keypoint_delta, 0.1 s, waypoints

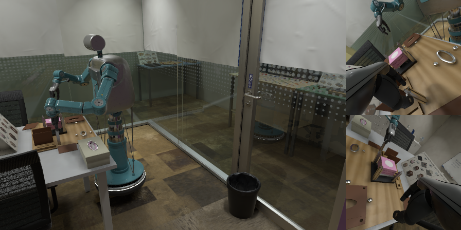R -1002 567 2022, 0 100 0, -27 0 -96, 17, tips 15 24 124, 15 69 125, 6 44 74. L -799 637 1550, 0 100 0, 55 0 -84, 19, tips 15 -23 124, 15 -71 125, 7 -44 74. Base. Camera 1517, -1 34 94, 100 2 0

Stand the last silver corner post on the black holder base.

R500500499498501496501501504t500499500i500500500m500500500 L500513501497500504502500496t500500500i499500500m500500499 B500500500
